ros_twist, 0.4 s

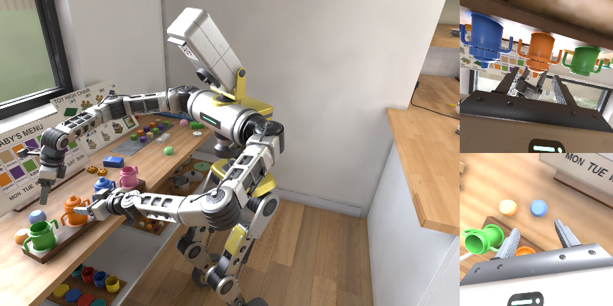R 619 -244 105, 33 -9 -94, -35 -94 -4, 71. L 526 -97 115, 43 -84 -33, 89 45 0, 67. Base. Camera 679 756 734, -58 -66 -48, -76 64 4

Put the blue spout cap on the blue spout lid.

right_twist: {linear: {x: 0.032, y: -0.044, z: -0.048}, angular: {x: -0.13, y: -0.13, z: 0.53}}
right_gripper: {position: 0.071}
left_twist: {linear: {x: 0.000, y: 0.000, z: 0.000}, angular: {x: 0.00, y: 0.00, z: 0.00}}
left_gripper: {position: 0.067}
cmd_vel: {linear: {x: 0.000, y: 0.000}, angular: {z: 0.000}}
